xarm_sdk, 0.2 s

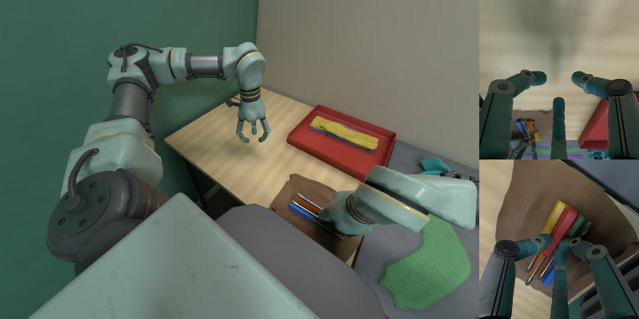R 365 -48 44, 26 1 -97, -97 -1 -26, 7, tips 0 -20 147, 5 5 146, -6 5 146. L 453 289 85, 5 -13 -99, 82 57 -4, 39, tips 0 28 147, 24 -14 147, -24 -14 146. Base. Camera 84 51 481, 49 41 -77, 64 -77 0
right.set_servo_cartesian([365.0, -48.5, 43.7, -165.1, 0.6, -89.5])
right.set_gripper_position(44)
right.move_thumb(0.0, -19.9, 146.5)
right.move_index(5.4, 5.2, 146.0)
right.move_middle(-5.6, 5.4, 146.0)
left.set_servo_cartesian([453.1, 289.0, 85.3, -177.9, 7.8, 125.0])
left.set_gripper_position(234)
left.move_thumb(0.0, 27.7, 146.8)
left.move_index(24.0, -13.7, 146.5)
left.move_middle(-23.5, -14.1, 146.3)
base.move(0.0, 0.0, 0.0)

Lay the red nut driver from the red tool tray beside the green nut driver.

right.set_servo_cartesian([364.5, -48.9, 38.6, -165.1, 0.6, -89.5])
right.set_gripper_position(3)
right.move_thumb(0.0, -6.0, 140.7)
right.move_index(-9.0, -5.2, 135.2)
right.move_middle(8.8, -5.0, 135.2)
left.set_servo_cartesian([453.0, 289.0, 85.4, -177.9, 7.9, 125.0])
left.set_gripper_position(236)
left.move_thumb(0.0, 27.5, 146.8)
left.move_index(24.3, -13.8, 146.6)
left.move_middle(-23.8, -14.3, 146.4)
